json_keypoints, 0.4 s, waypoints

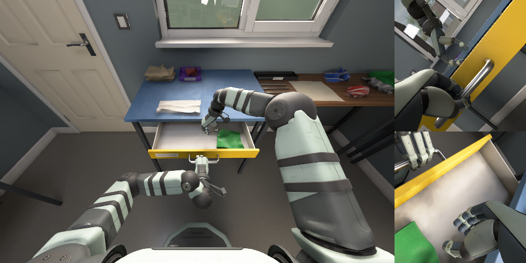R 583 -76 809, -1 -37 -93, 1 93 -37, 28, tips 13 19 105, 18 60 105, 3 59 106, -11 60 102. L 436 -29 755, 57 1 -82, -82 0 -57, 0, tips 13 -38 103, 18 -45 104, 4 -44 104, -11 -47 101. Base. Head 0 49. Camera 135 -1 1326, 66 0 -75, 0 -100 0
{"right": {"points": [583.4, -31.8, 920.7, 582.7, -98.4, 818.0, 582.9, -53.7, 800.3], "thumb": [12.8, 19.0, 104.8], "index": [17.9, 59.9, 105.2], "middle": [3.5, 59.4, 105.6], "ring": [-10.6, 60.1, 102.0]}, "left": {"points": [367.3, -30.0, 853.2, 427.4, -29.2, 748.9, 443.9, -29.1, 760.3], "thumb": [13.1, -38.0, 103.1], "index": [17.7, -45.0, 104.0], "middle": [4.1, -43.6, 103.8], "ring": [-10.6, -47.5, 101.1]}, "base": [0.0, 0.0, 0.000], "head": [0.001, 0.849]}

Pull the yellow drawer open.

{"right": {"points": [583.1, -32.8, 925.5, 582.2, -97.7, 821.7, 582.5, -52.7, 804.7], "thumb": [12.6, 18.6, 104.8], "index": [17.9, 59.7, 105.4], "middle": [3.5, 59.6, 105.6], "ring": [-10.7, 60.1, 102.0]}, "left": {"points": [366.2, -29.1, 856.4, 426.2, -28.3, 752.0, 443.1, -28.2, 763.7], "thumb": [13.8, -61.9, 90.2], "index": [16.1, -28.8, 95.3], "middle": [4.1, -42.1, 102.9], "ring": [-10.4, -45.2, 100.1]}, "base": [0.2, 0.1, 0.000]}
